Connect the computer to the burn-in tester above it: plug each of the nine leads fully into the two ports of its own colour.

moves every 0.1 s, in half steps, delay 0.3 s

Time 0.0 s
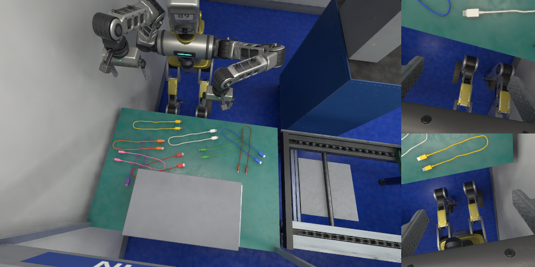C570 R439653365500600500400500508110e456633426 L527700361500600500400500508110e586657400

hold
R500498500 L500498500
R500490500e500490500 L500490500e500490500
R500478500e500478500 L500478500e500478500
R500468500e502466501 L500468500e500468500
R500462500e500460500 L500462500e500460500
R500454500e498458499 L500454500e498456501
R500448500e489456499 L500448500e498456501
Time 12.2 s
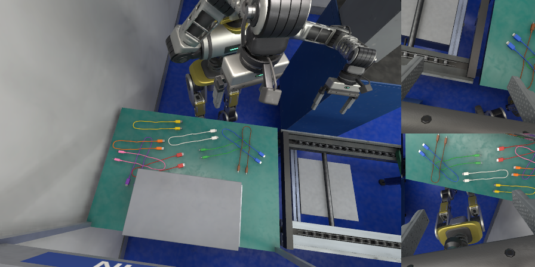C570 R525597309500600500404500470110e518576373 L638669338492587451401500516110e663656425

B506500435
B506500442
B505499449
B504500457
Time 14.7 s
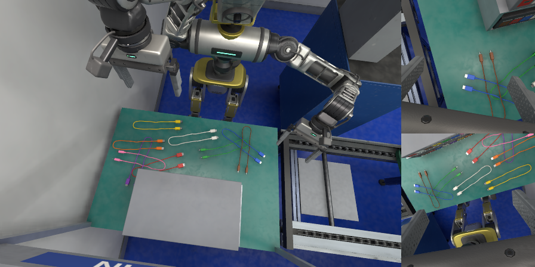C570 R476594312510599488404513526110e496577374 L594669296472587459417500556110e654656364

R474474470481522484500e481506484
R471472468479522483500e480506485
R469470467477522483500e479506483
R466466465477522483500e477508481
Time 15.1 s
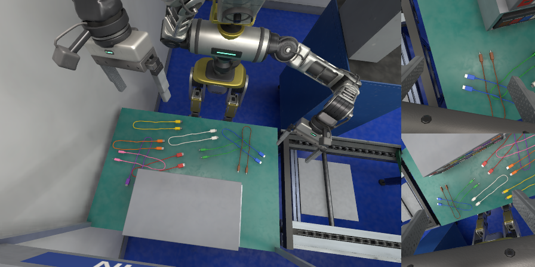C570 R471590306519594473411528537110e492578371 L594669296472587459417500556110e654656364

R466462465477522483500e474508480
R464460466477522483500e476510479
R465460468478522485500e476510479
R467460467478520485500e476512479
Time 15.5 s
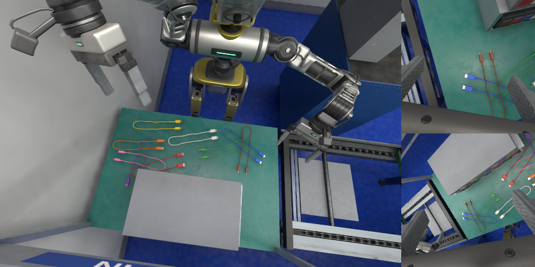C570 R464582298525586454423546544110e487579367 L594669296472587458417500556110e654656364

R469458469478520485500e474514478
R471458468478518485500e474516478
R476462469478516487500e474518478
R481466468481514489500e474520478
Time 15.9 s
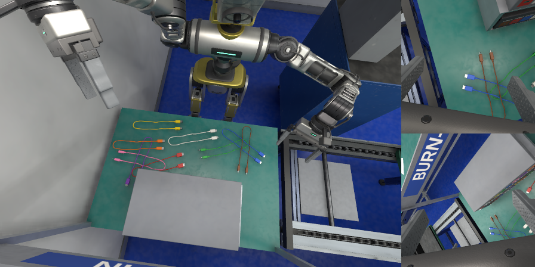C570 R457575292525575439435560547110e482581363 L594669296472587459417500556110e654656364

R488470468482512488500e474520478
R491476467484508488500e474522478
R499484465489506488500e474524478
R505494464491504488500e475526475
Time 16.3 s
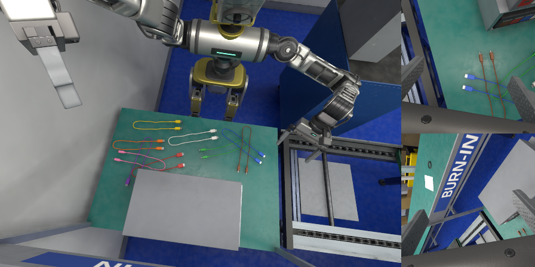C570 R451566285523561424448574544110e475586358 L594669296472587458417500556110e654656364

R511504462495502489500e476528477
R506506466496504486500e473526482
R482496480494512485500e470524487
R456480497490520484500e467520492
